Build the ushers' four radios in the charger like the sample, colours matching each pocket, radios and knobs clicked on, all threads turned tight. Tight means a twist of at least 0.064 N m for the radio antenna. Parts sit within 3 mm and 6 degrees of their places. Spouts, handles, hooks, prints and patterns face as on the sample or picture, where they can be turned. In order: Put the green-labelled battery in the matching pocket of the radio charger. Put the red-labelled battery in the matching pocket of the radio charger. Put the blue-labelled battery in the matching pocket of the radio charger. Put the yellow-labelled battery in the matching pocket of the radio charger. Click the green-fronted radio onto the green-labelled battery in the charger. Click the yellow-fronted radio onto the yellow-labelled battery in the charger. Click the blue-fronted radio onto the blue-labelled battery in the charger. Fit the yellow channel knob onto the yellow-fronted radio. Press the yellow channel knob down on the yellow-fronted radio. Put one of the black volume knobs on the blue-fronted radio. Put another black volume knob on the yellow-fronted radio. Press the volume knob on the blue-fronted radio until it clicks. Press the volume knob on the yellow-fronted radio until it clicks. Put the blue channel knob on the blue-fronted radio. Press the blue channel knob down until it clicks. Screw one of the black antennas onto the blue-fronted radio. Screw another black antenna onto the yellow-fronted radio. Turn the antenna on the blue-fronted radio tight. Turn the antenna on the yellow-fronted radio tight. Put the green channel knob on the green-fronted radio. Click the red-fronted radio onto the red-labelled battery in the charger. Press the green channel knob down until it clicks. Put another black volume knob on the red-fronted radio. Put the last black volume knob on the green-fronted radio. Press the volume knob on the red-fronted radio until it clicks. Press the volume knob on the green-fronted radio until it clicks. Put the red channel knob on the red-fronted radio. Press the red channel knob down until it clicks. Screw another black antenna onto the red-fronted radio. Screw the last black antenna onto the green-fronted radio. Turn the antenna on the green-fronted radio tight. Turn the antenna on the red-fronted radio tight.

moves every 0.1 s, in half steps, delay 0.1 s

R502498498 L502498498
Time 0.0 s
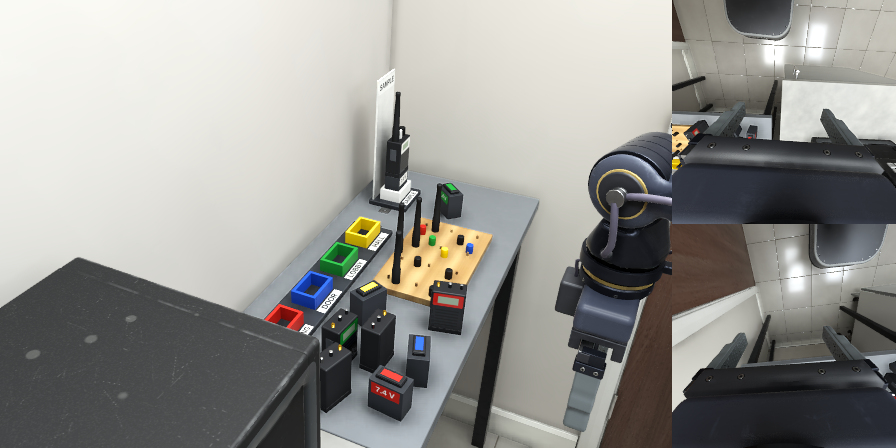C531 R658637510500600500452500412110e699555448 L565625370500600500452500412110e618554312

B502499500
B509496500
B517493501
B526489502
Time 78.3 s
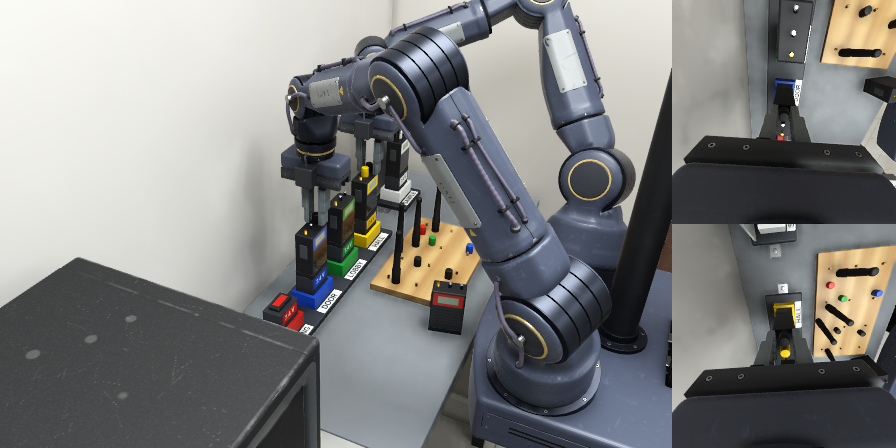C531 R518654548500600500590500456023e592568549 L493654497500600500590500456023e525565432

R502488498 L502490498
R502474498 L502476498
R500468498 L502470500
R500476498 L502478498
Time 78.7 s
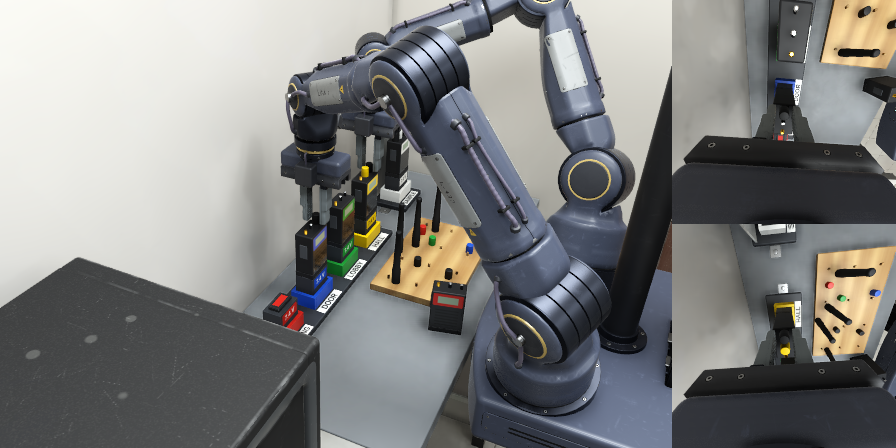C531 R518650548499600500590500456023e593566548 L493651497500600501590501456022e526565431

R502488498 L500488498
R502494498 L500494498
hold
R500498498500500500477 L502498498500500500477
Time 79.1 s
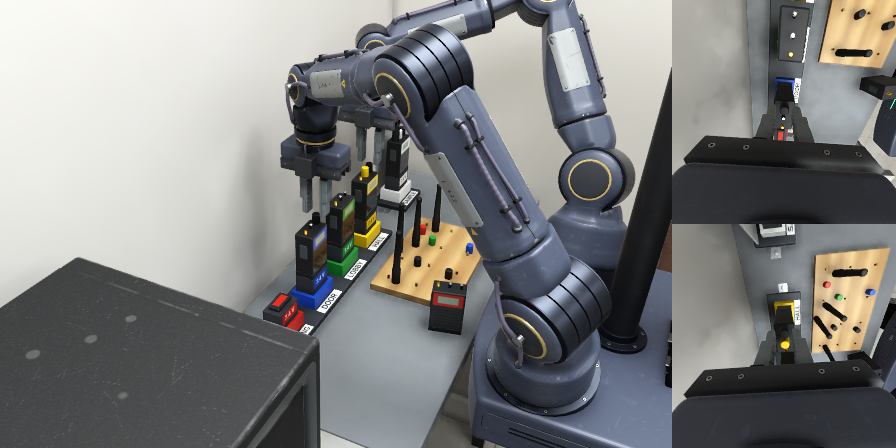C531 R518648548500600500590500456023e594566548 L493649497500600500590501456022e526564431

hold
hold
hold
hold
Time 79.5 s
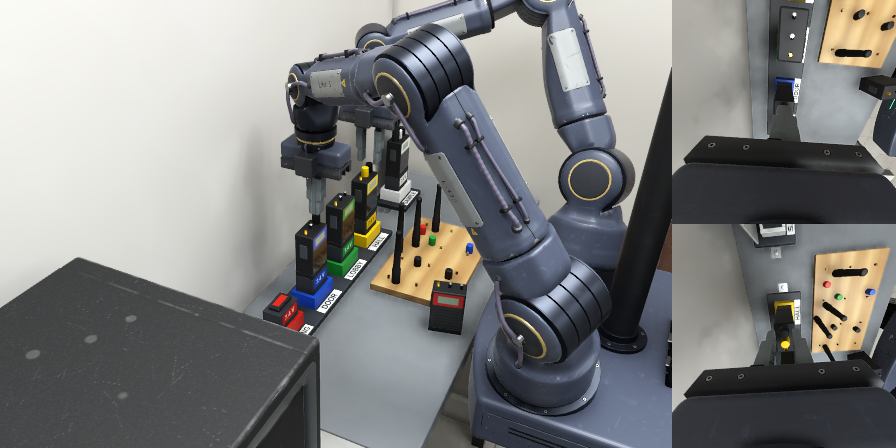C531 R518648548500600500590500456009e594566548 L493649497500600500590500456000e526564431

hold
R502500498 L500500498
R502506498 L500506498
R502512498 L500510498
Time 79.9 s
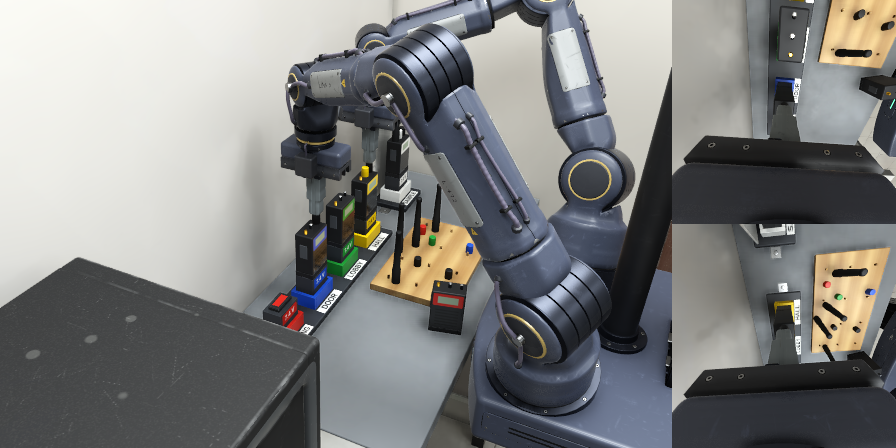C531 R518649548500600500590500456000e593566548 L493649498500600500590501456000e526564431

R500520498 L501508496
R500530498
R502536498 L500508498
R502540498498500498500
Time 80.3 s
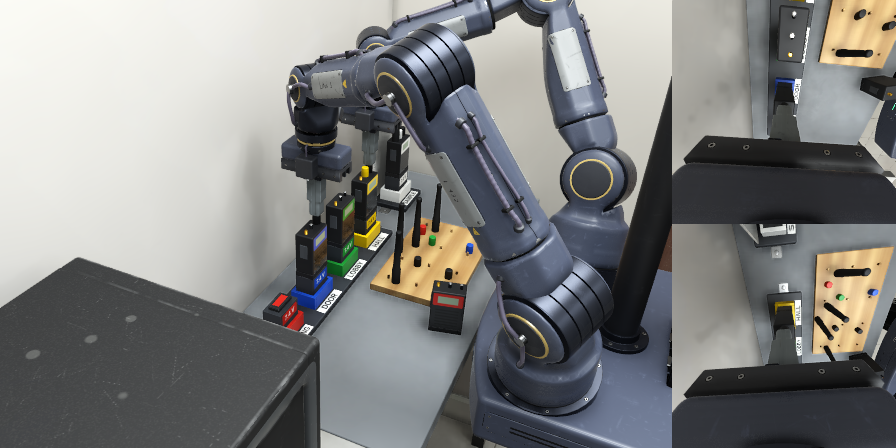C531 R518649548498600501590502456000e593566548 L493649497499600501590501456000e526564431

hold
hold
R502520498 L500520498
R502502498 L500530498
R502498498 L500536498
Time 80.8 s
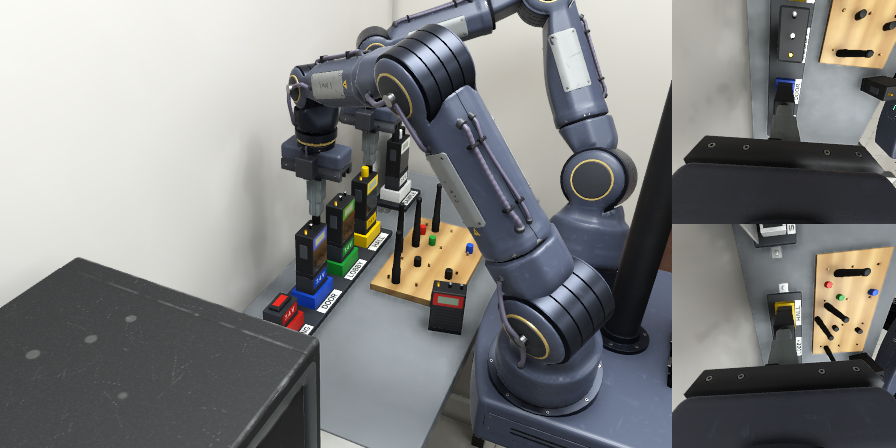C531 R518649548499600500590501456000e593567548 L493649498499600501590501456000e526565431

R500498498 L501540496
L501542496
R498498500
hold
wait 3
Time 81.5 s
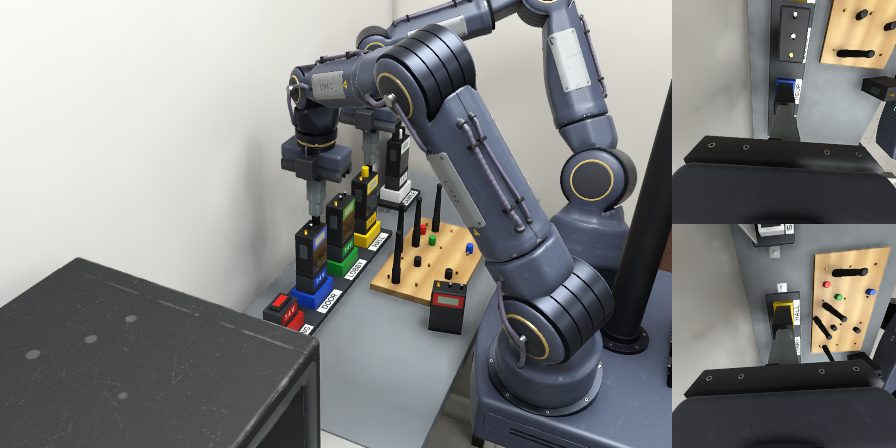C531 R519649548500600500590500456000e593567548 L493649498499600501590502456000e526565431

R497500503
R495500503
hold
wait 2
R502488498 L501520496
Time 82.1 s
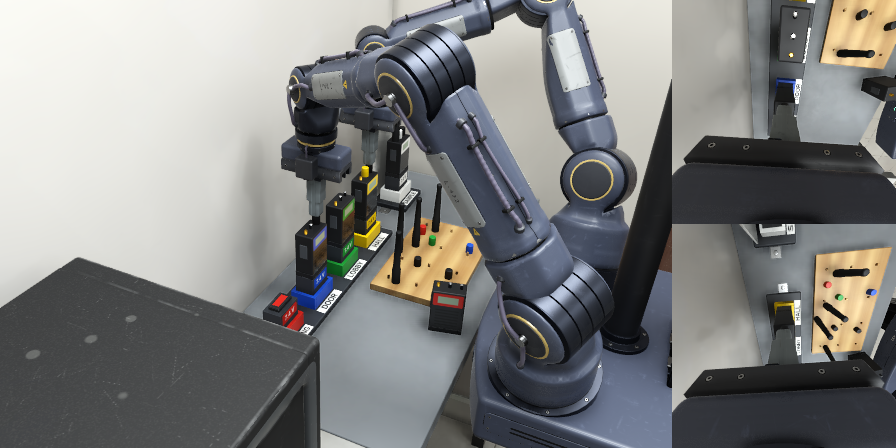C531 R518649548500600500590500456000e592567549 L493649498499600501590502456000e526565431

R509478496500500500530 L503500497
R532478487 L503488495
R561488475 L509480490
R584504466 L528478476502504500500
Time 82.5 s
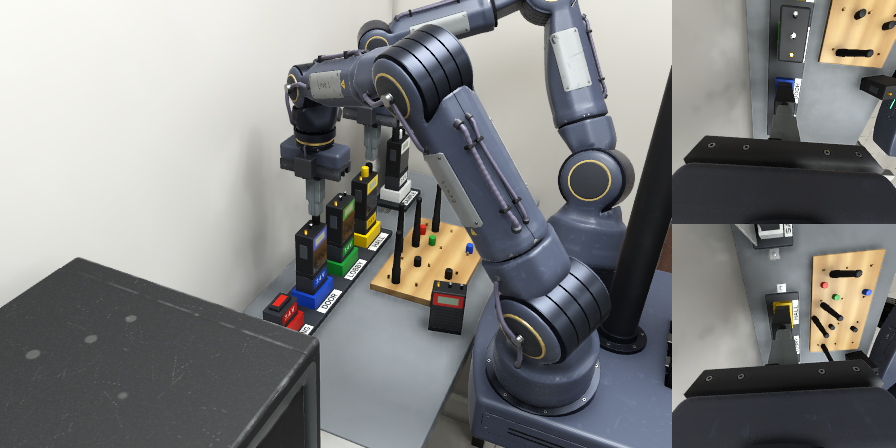C531 R523646547500600500590500456006e600563546 L493648497500600500590500456000e527564430

R591522461 L546484459500506500500e518478457
R593534462 L558496443500508500500
R590540463 L564508435500508500500
R590544463 L571514430500508500500
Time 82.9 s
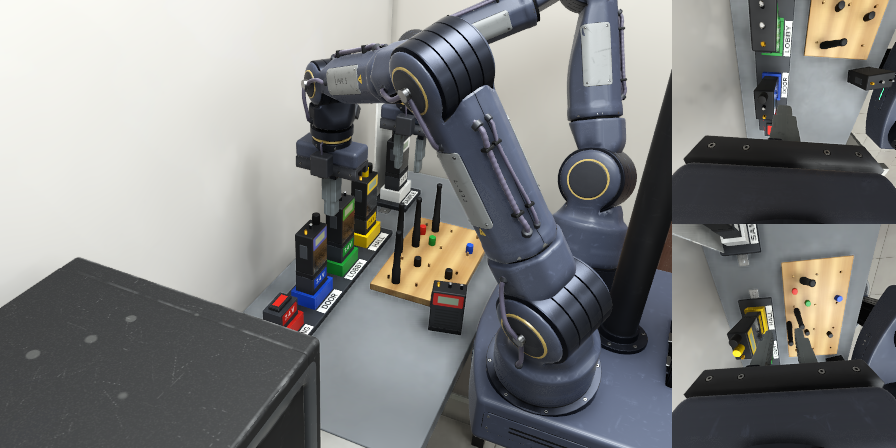C531 R542651539500600500590500456030e615558539 L503646488500600501587501451000e534558418

R586548464 L573518432500508500500
R583558468 L571520432500508500500
R576564470 L571520432498510500500
R561568475 L563518438498508500500
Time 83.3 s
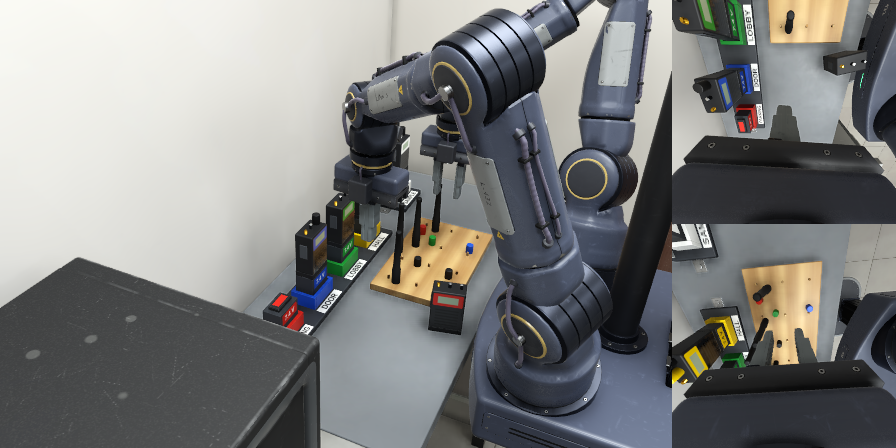C531 R561663532500600500590500456030e622556534 L519650473499600501584501446000e543554406

R548570480 L558518445500508500500
R529562488 L547514457
R516554493 L537510465500504498500
R507538497 L524508475
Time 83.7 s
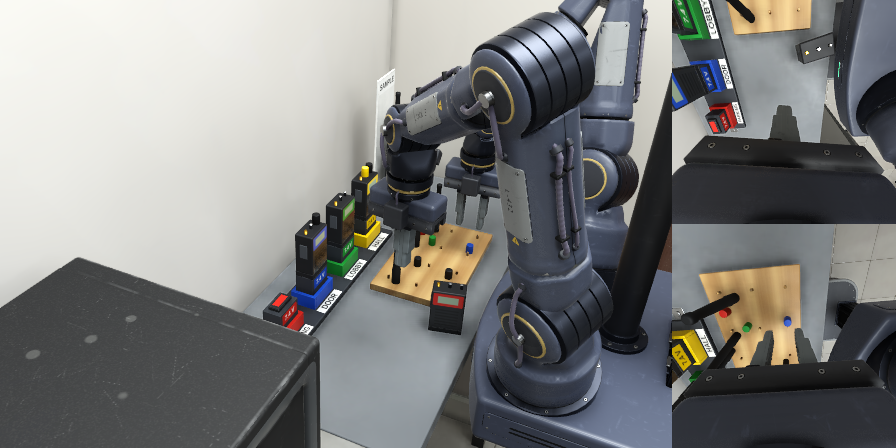C531 R569677529500600500590500456030e616558539 L530653463499600501581501442000e549553397

R503524497 L516506483498502500500
R500512498 L510502492
R500506500
R502502500500502500500
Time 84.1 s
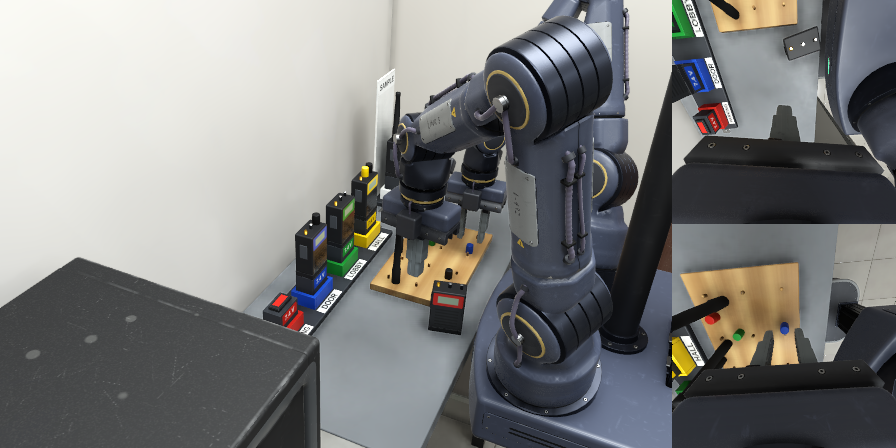C531 R570682529500600500590500456030e612559542 L533654460499600500581501441000e550553396

hold
hold
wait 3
R503498497
hold
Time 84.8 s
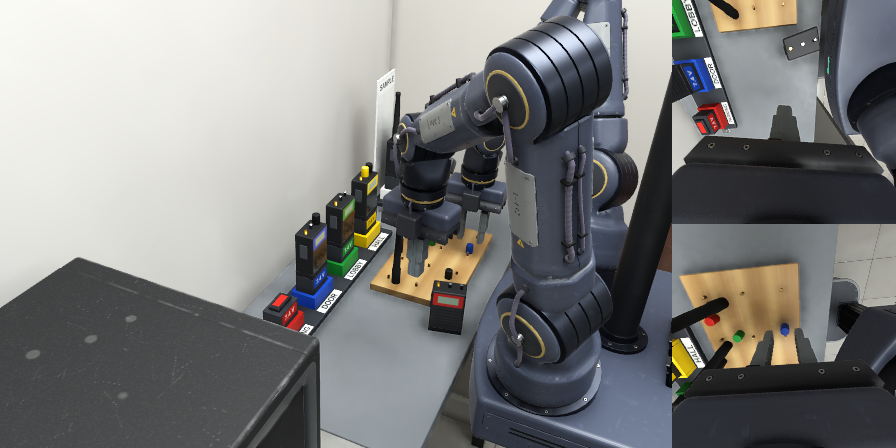C531 R570682529500600500589500455030e612559542 L533654460499600500581500441000e550553396

hold
hold
R502506498
R502514498
R502522498
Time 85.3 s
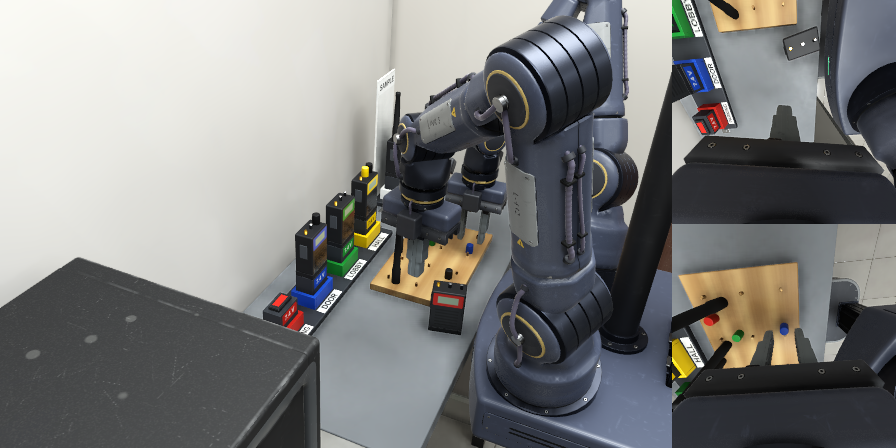C531 R570683529500600500589500455030e610560543 L533654460499600500581500441000e550553396

R502526498
R502524498
R500518498
hold
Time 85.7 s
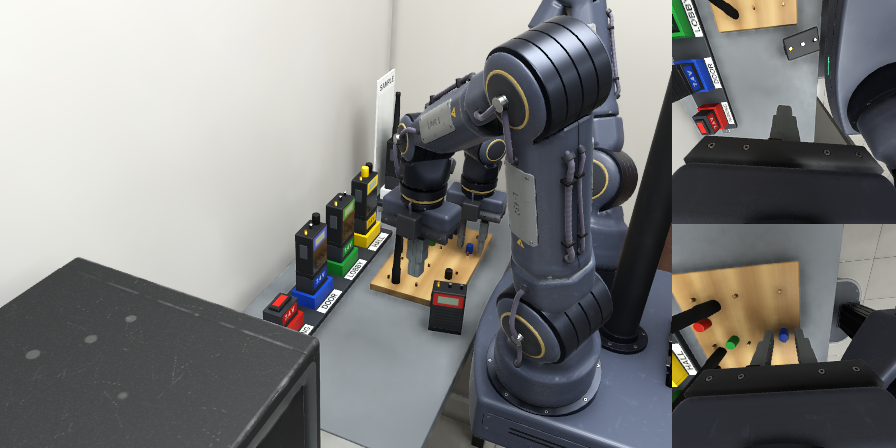C531 R570689529500600500589500455030e604562546 L533655460499600500581500441000e550553396

hold
hold
R502500498500500500470
hold
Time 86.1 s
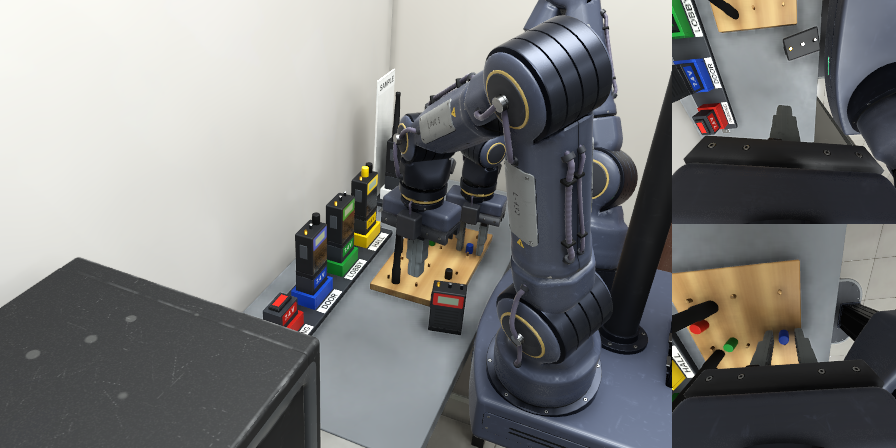C531 R570689529500600500589500455030e604562546 L533655460499600500581500441000e550553396

hold
hold
hold
hold
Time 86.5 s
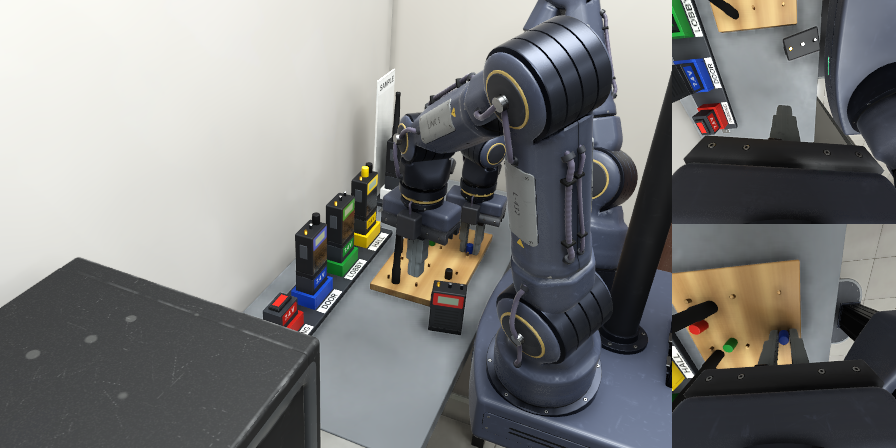C531 R570690528500600500589500455014e604562546 L533655460499600500581500441000e550553396

R502490500
R500478500
R489462493
R471444485
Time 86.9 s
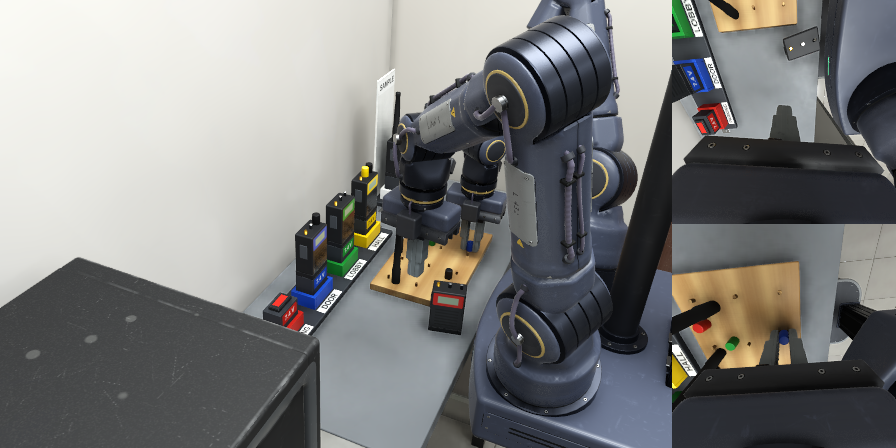C531 R570686529500600500589500455013e608560543 L533655460499600500581500441000e550553396

R450434476
R429432468
R419436461
R413440460
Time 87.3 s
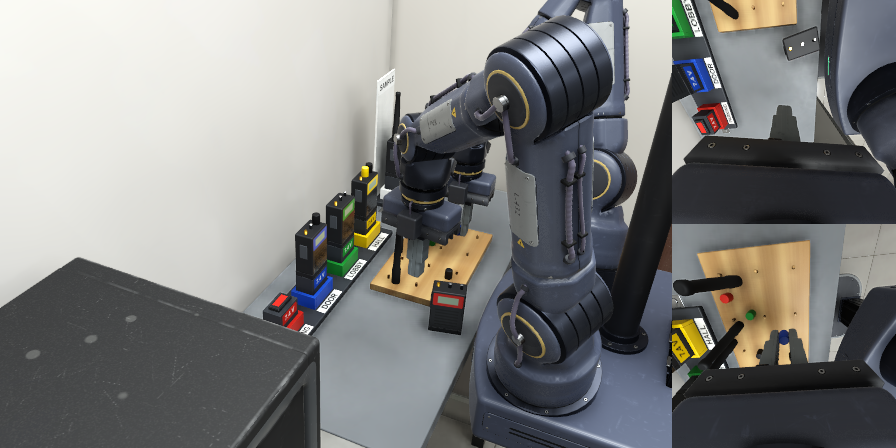C531 R557672523500600500590500455013e609558540 L533655460499600500581500441000e550553396

R413446460
R411448459e442514510
R409448459
R409450459
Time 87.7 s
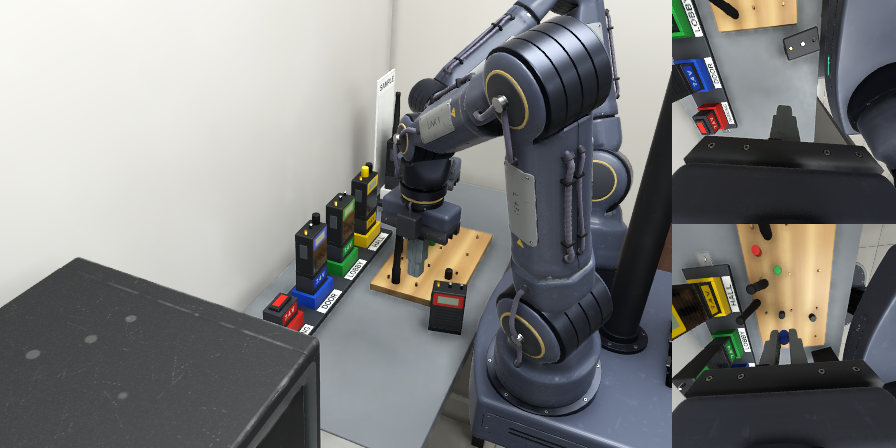C531 R538661514500600500590499455013e597561541 L533655460499600500581501441000e550553396

R409452457
R411454459
R407454458
R407458458
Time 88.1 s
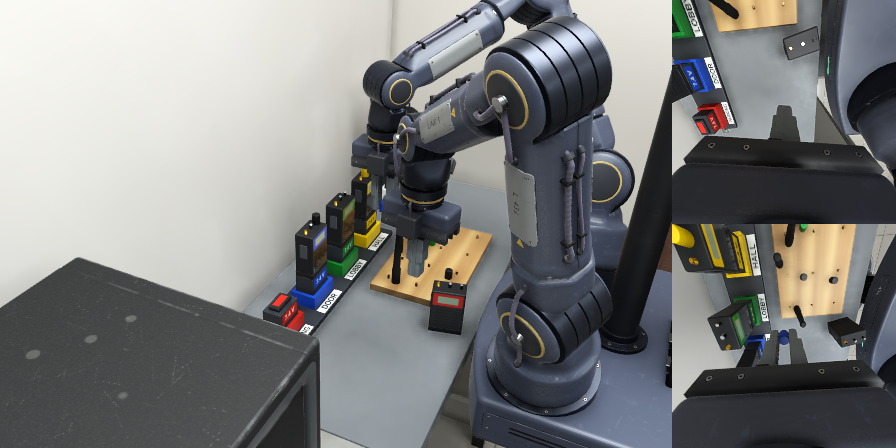C531 R518650505501600500590499455013e581565538 L533655460499600500581501441000e550553396

R409466459
R411472459
R426486467
R441502472 L502498498
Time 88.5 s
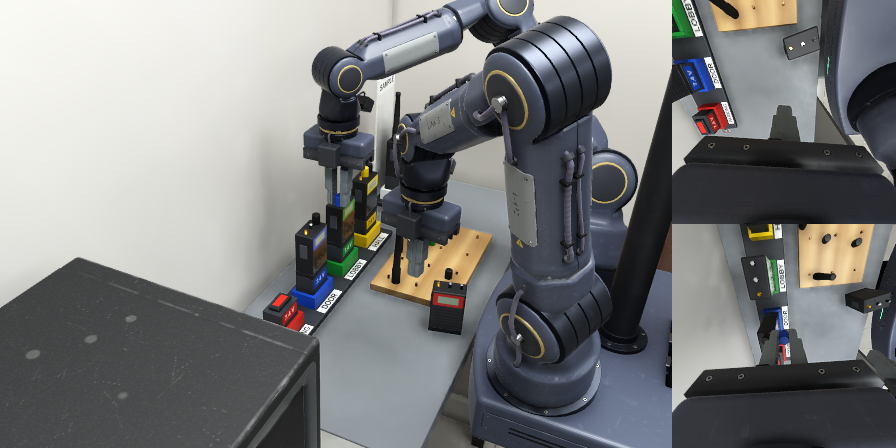C531 R498643496501600500590499455013e565572530 L533655460499600500581501441000e550553396

R461516483
R481520492
R497516497
R502508500
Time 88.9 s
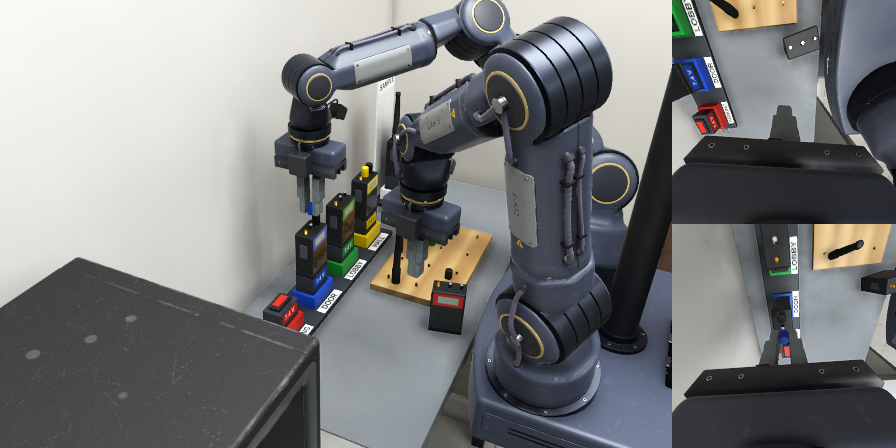C531 R491647492500600500590500455013e560575527 L533654460499600500581500441000e550553396

R504504501
hold
R502498500
hold
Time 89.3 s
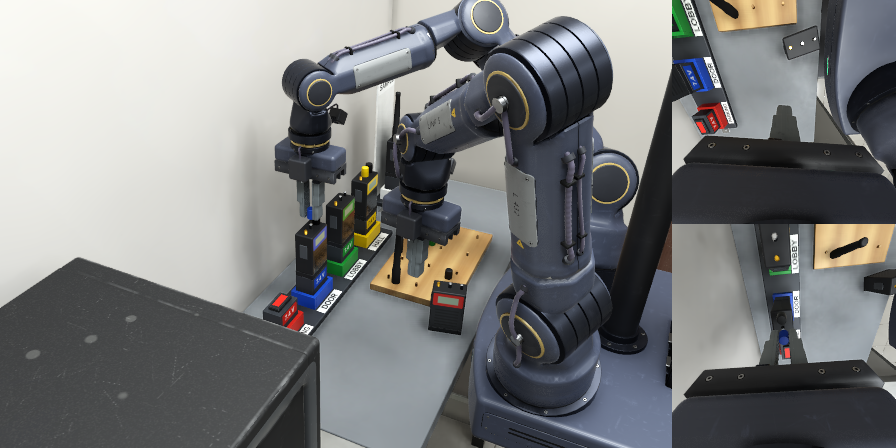C531 R491648492500600500589500455013e560576527 L533654460499600500581500441000e550553396

hold
R502508500
R502516502
R502516502
R502512500
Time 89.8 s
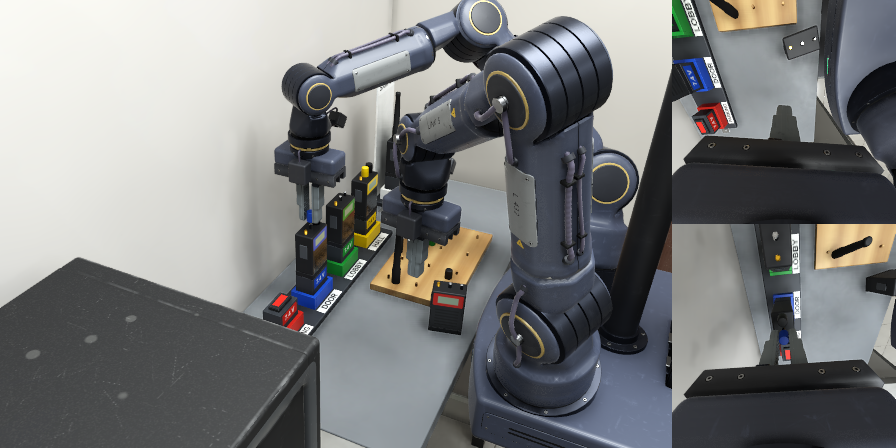C531 R490650493500600500590500455013e559576528 L533654460499600500581500441000e550553396

R502510498
R502510498
R502510500
R502510500
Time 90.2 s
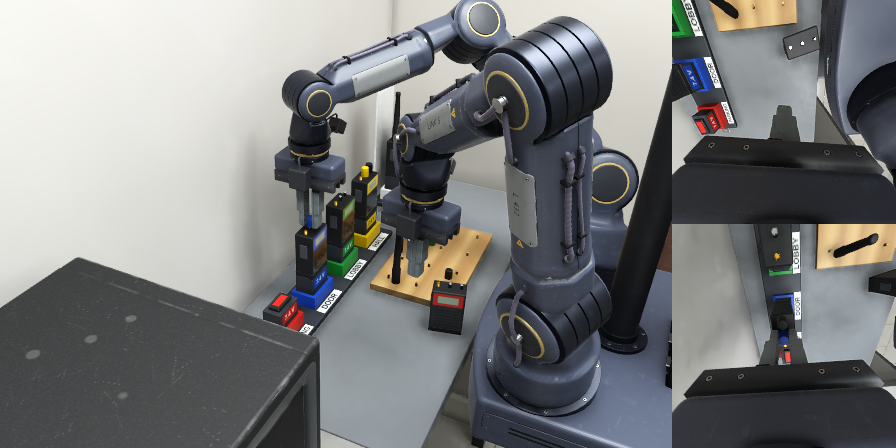C531 R490653493500600500589500455013e559577528 L533654460499600500581500441000e550553396

hold
hold
R504502499502500500510
R504502499502500500509
hold
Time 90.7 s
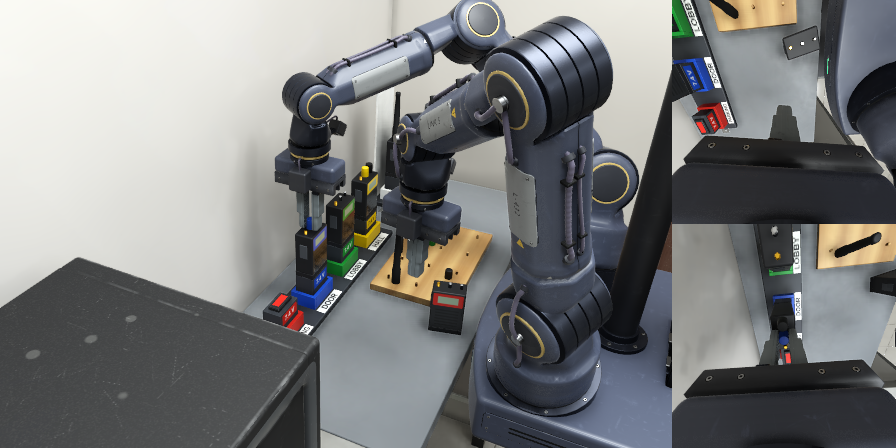C531 R491653493500600500589500455016e558577528 L533654460499600500581500441000e550553396

R502500500
R502490500
R502476500
R502470498
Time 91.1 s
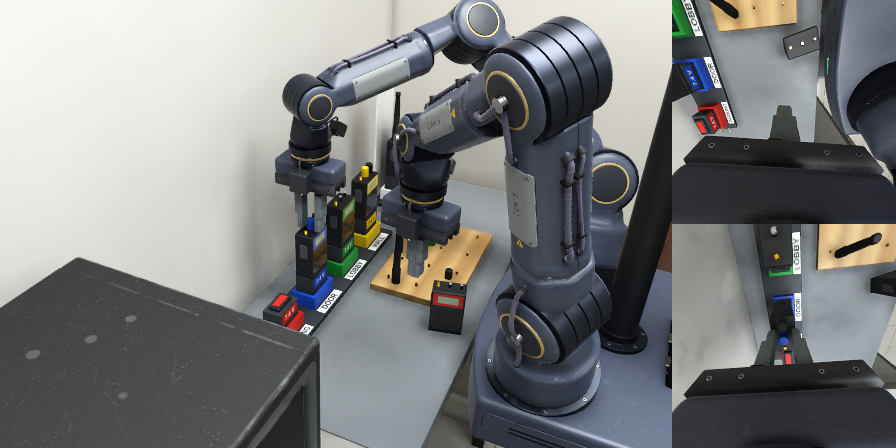C531 R491652493500600500589500455022e559576527 L533654460499600500581500441000e550553396

R502476498
R502486500
hold
hold
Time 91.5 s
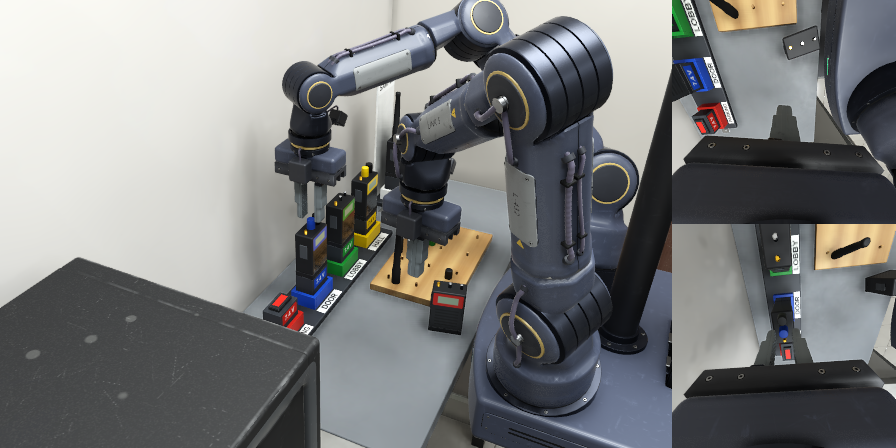C531 R491648493500600500590500455022e560575527 L533654460499600500581500441000e550553396

R502498500500500500477
hold
hold
hold
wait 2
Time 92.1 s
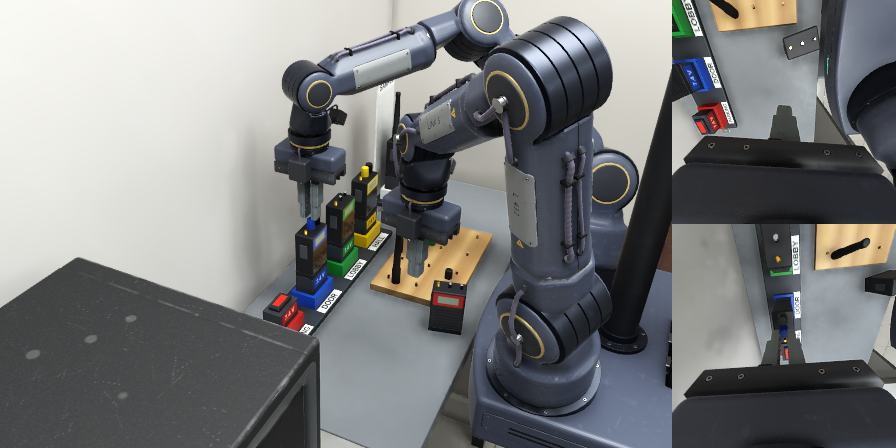C531 R491648493500600500590500455000e560576527 L533654460499600500581500441000e550553396

hold
R502506498
R502514498
R502520500
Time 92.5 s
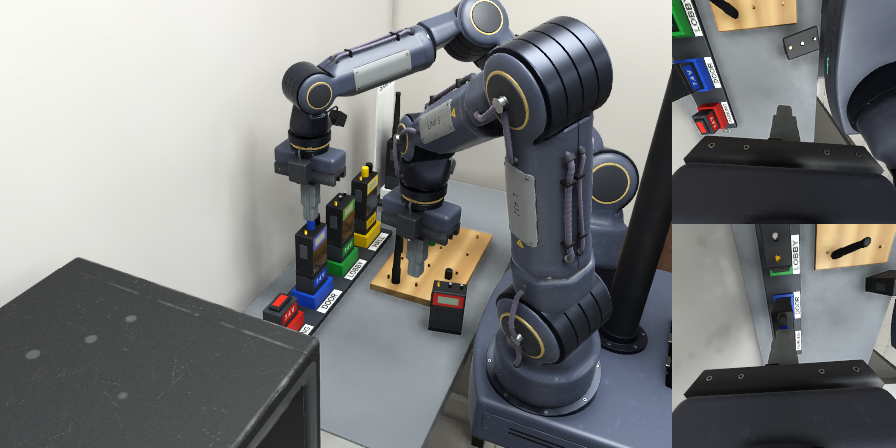C531 R491649492500600500590500455000e559576527 L533654460499600500581501441000e550553396

R502530502
R502536502
R502540500
R502542500
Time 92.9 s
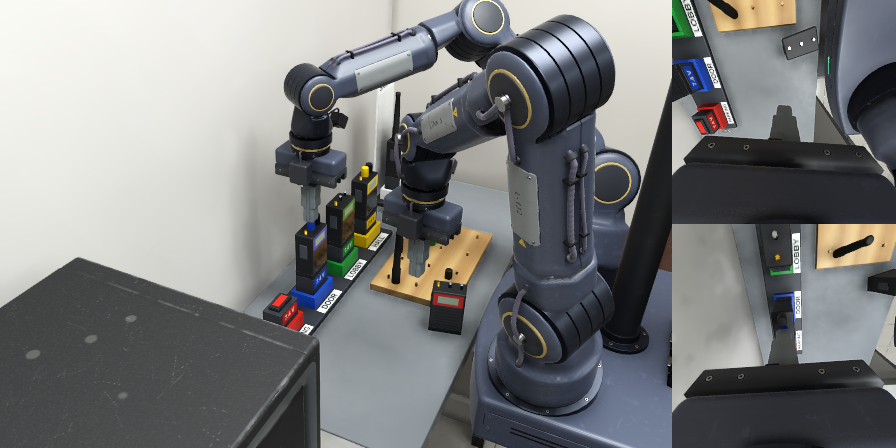C531 R491649492498600500589501455000e559576527 L533654460499600500581501441000e550553396

hold
hold
R502520502e492512508
R503500503
R507488504
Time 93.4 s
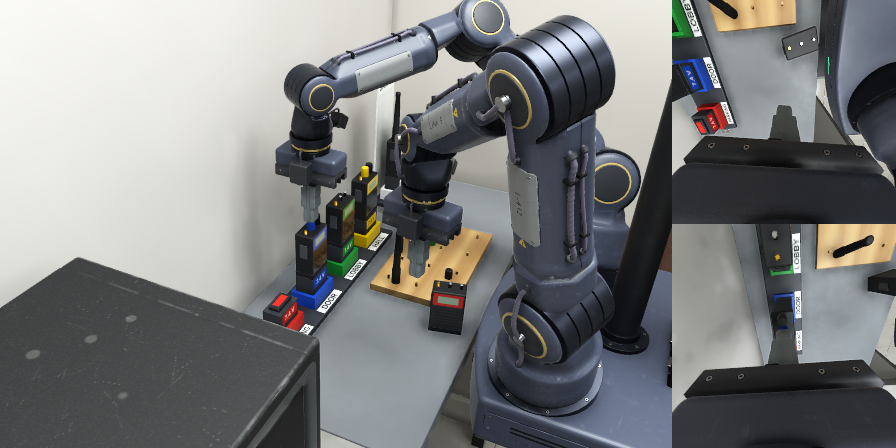C531 R491649492499600500590501455000e559576528 L533655459499600500581500441000e550553396

R517478508500498500500
R541474518
R567480530500496500500
R585490540
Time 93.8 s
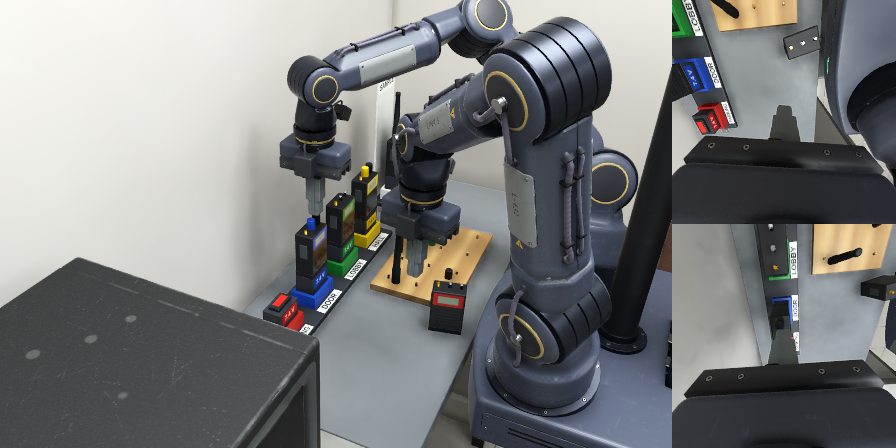C531 R496646495500600500590500456000e567571532 L533654460499600500581500441000e550553396

R596496546498496500500
R598502547498494500500
R600504549500494500500
R598506547500496500500
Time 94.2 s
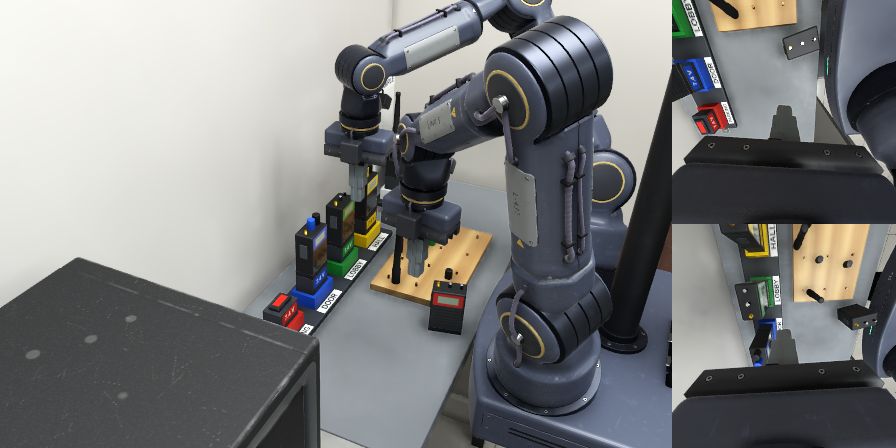C531 R516646506500600500592500460000e587563539 L533654460500600500581500441000e550553396

R600508547500496498500 L502500502500500500527
R598510547500494498500 L503500513
R598510547 L506498528500498500500
R598510547500496500500 L511496552500496500500
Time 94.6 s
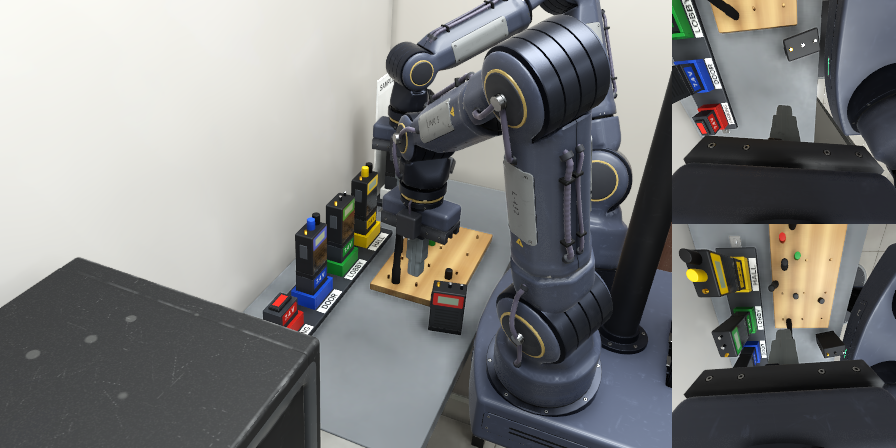C531 R537648517500600500593500463000e609558539 L533654462500600500581500441000e549553399

R600510547500494500500 L512494573500496500500
R598510547500494498500 L515494589502494500500
R596510546500496498500 L516494600502492500500
R598512547500496498500 L518494609500492500500
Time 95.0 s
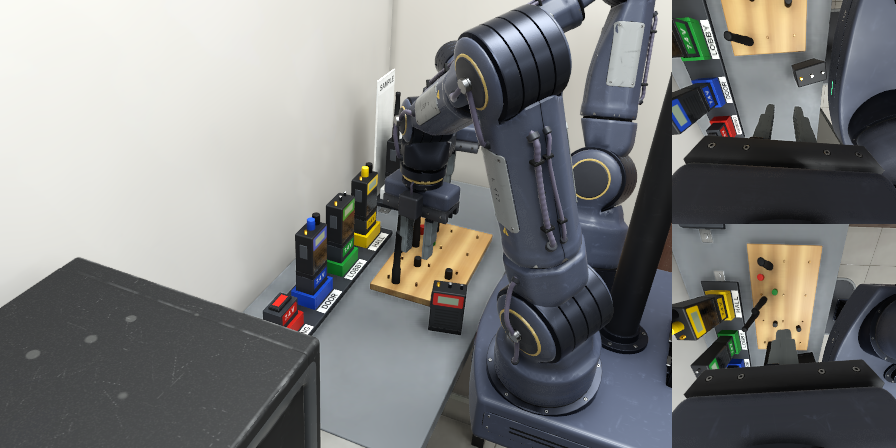C531 R558650527500600500594500467000e630554527 L535653479500600500583500444027e542554415

R595512544500494500500 L519494607500494500500
R591510541 L517494604502494500500e486522587
R584508537500496498500 L517496604502492500500e491526586
R569506532500496498500 L515498604502492500500e499530588
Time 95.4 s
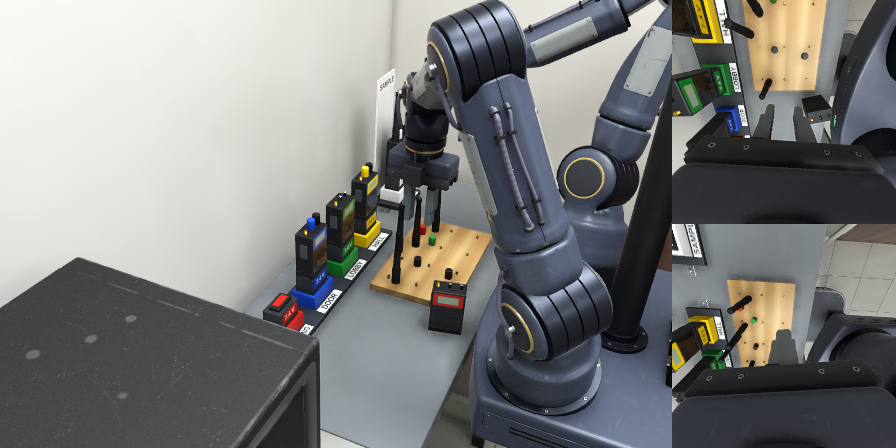C531 R579653538499600499595501469000e643554512 L539652503500600500586500449027e539559435

R556506525502496498500 L515500604502494500500e505534587
R539504517 L515502596502494500500e508536584
R526502510 L515506589502494500500
L511514570502496500500
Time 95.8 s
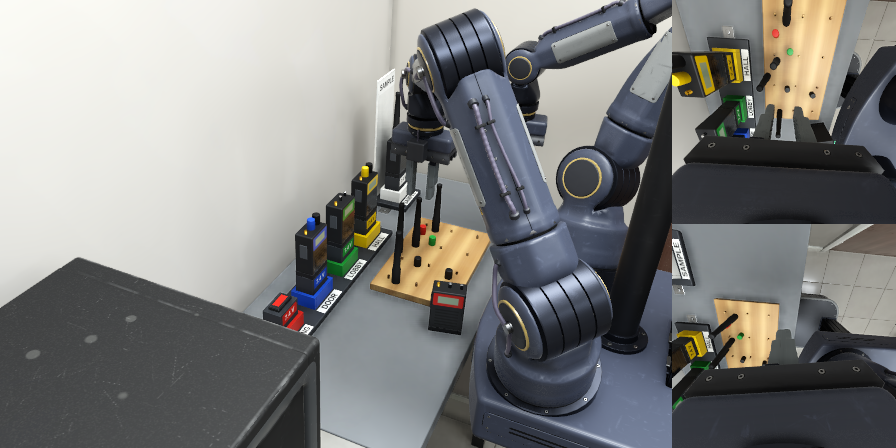C531 R589654543500600500596500472000e646555506 L542653525500600500589500454027e540567454

R502498498 L507520551502496500500
L504520528
L502518509
L500512498
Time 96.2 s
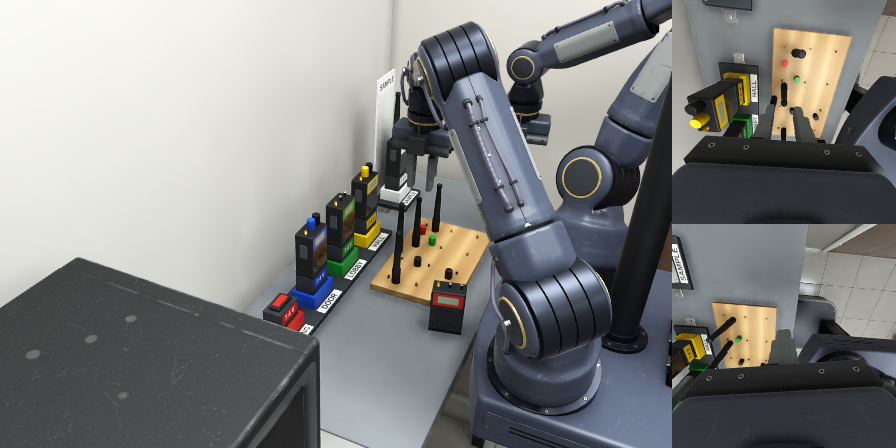C531 R590654543500600500596500472000e646555506 L543657535500600500590500456027e542571461

L501506496
hold
hold
hold
hold
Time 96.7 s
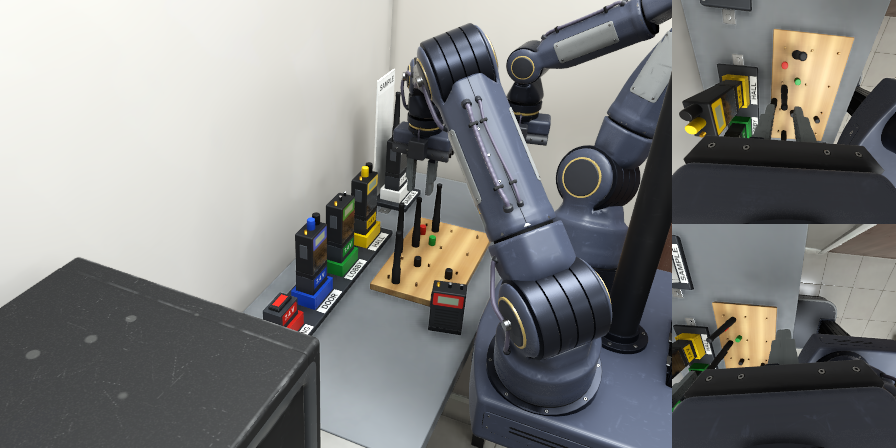C531 R590654543500600500596500472000e646555506 L543658535500600501590501456027e541572462

hold
L501498496
hold
L501498496
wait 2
L501508496
L499520496
L499534496
